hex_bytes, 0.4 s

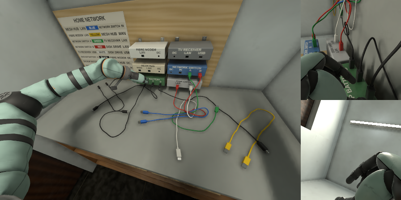R 134 -249 197, -52 -36 77, -30 -77 -56, 16, tips 13 20 104, 13 60 105, 6 36 62. L -67 320 468, 19 73 66, -96 0 27, 16, tips 13 -19 104, 13 -59 106, 6 -36 62. Base. Head 17 27. Camera 414, -6 70 71, 100 9 0

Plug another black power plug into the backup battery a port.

8008047FB800800800CE280080080080080080080080080083A7FD64C800800800CD1800800800800800800800800800800800800800800
